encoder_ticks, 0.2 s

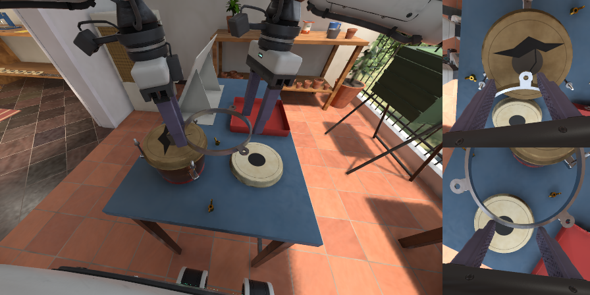R joints 112 14 -92 73 -66 95 -51, 489 -25 170, -3 10 -99, 93 37 1, 71. L joints 132 40 -112 105 -57 84 -9, 418 153 170, 3 -10 -99, 93 38 -1, 71. Torso joints 215. Base. Head 8 46. Camera 150 11 405, 69 10 -72, 14 -99 0
3318,2209,1003,2877,1296,3131,1462,71,3548,2503,779,3246,1401,2999,1947,71,215,0,0,2048,2139,2572

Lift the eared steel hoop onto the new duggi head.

3312,2282,1010,2907,1300,3143,1425,70,3525,2416,807,3202,1411,2956,1988,70,215,0,0,2048,2140,2571
